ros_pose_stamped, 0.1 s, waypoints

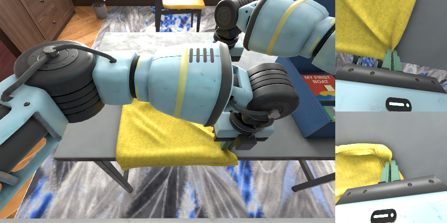R 662 -168 18, -1 0 -100, 1 -100 0, 3. L 394 -155 14, 1 1 -100, 1 -100 -1, 4. Base. Head 0 54. Camera 218 0 416, 58 0 -81, 0 -100 0
right_pose: {position: {x: 0.6618, y: -0.1677, z: 0.0183}, orientation: {x: 1.000, y: 0.005, z: -0.003, w: 0.002}}
right_gripper: {position: 0.0035}
left_pose: {position: {x: 0.3941, y: -0.1554, z: 0.0144}, orientation: {x: -1.000, y: -0.004, z: -0.003, w: 0.006}}
left_gripper: {position: 0.0036}
base: {forward: 0.0000, left: 0.0000, turn_left: 0.000}
head: {pan: -0.001, tilt: 0.950}

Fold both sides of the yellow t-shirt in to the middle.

right_pose: {position: {x: 0.6618, y: -0.1657, z: 0.0294}, orientation: {x: 1.000, y: 0.005, z: -0.003, w: 0.002}}
right_gripper: {position: 0.0052}
left_pose: {position: {x: 0.3932, y: -0.1539, z: 0.0214}, orientation: {x: -1.000, y: -0.003, z: 0.002, w: 0.003}}
left_gripper: {position: 0.0055}
base: {forward: -0.0003, left: -0.0001, turn_left: 0.000}
head: {pan: -0.001, tilt: 0.948}
